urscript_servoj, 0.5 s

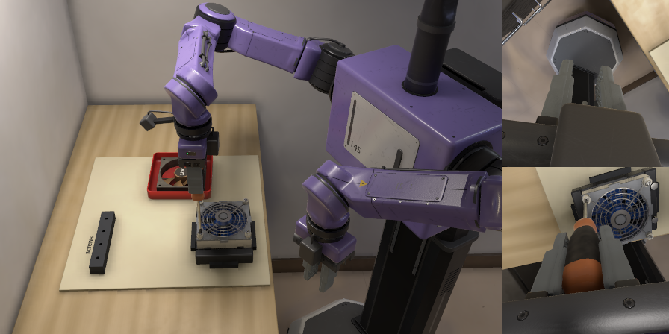R joints 111 41 85 103 -34 -115 -48, 474 -131 232, 0 1 -100, -51 -86 -1, 30. L joints 149 42 44 130 -35 -79 99, 371 155 183, 0 0 -100, 24 -97 0, 26. Torso joints 759. Camera 793 625 948, -39 -66 -64, -87 49 2
servoj([1.9328, 0.7160, 1.4761, 1.8038, -0.5997, -2.0127, -0.8464]) # right
rq_move(174) # right
servoj([2.5957, 0.7321, 0.7600, 2.2649, -0.6071, -1.3770, 1.7362]) # left
rq_move(184) # left
set_torso([0.759])

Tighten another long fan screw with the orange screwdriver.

servoj([2.0205, 0.7062, 1.3543, 1.8102, -0.6099, -1.9007, -0.3771]) # right
rq_move(200) # right
servoj([2.5924, 0.7308, 0.7599, 2.2601, -0.6067, -1.3777, 1.7332]) # left
